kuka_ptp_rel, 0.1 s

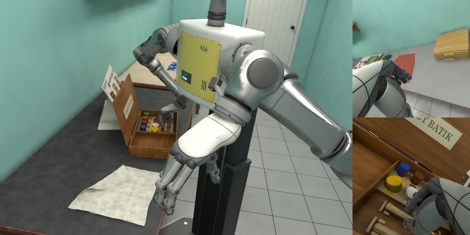R joints -12 69 -110 110 126 87 -11, -92 -485 29, 5 4 -100, 76 -65 2, 9, tips 16 35 134, 26 60 137, 7 62 135, -12 46 60. L joints 12 73 14 133 69 -94 40, 504 448 519, 0 0 -100, -100 0 0, 104, tips 9 10 133, 25 -112 135, 7 -113 135, -11 -113 131. Torso joints 935. Base. Camera 773 744 868, -54 -70 -46, -81 58 6

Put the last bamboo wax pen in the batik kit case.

R: GRIP(10.4)
R: SET_index({index_x 0.0, index_y 1.1, index_z 0.0})
R: SET_middle({middle_x 0.0, middle_y 1.1, middle_z 0.0})
